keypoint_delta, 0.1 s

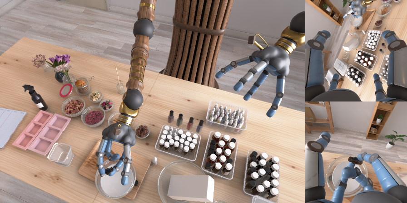R -174 768 264, -32 40 -86, -69 53 50, 65, tips 0 -110 179, 18 0 180, 0 -25 113, -17 -1 180. L 316 574 473, -60 65 -47, -62 -1 78, 195, tips 0 110 179, 110 0 179, 0 -110 179, -110 0 179. Camera 921, -1 80 60, 100 1 0

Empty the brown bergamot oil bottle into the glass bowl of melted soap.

R499502500503507502494483494t500500500i488500494m500500501r513500493 L500500500500500500500500500
